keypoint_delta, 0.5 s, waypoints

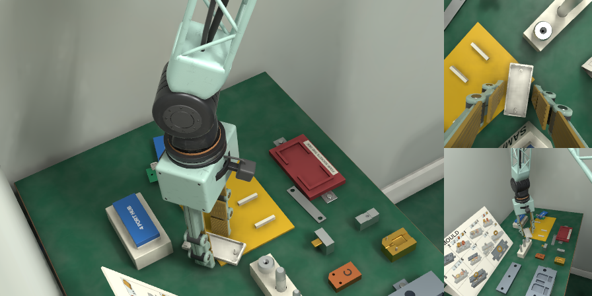R -98 967 689, 0 100 1, -40 1 -92, 58. Camera 996, -6 73 68, 100 8 0

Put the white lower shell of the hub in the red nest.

R500504501491501479509499517
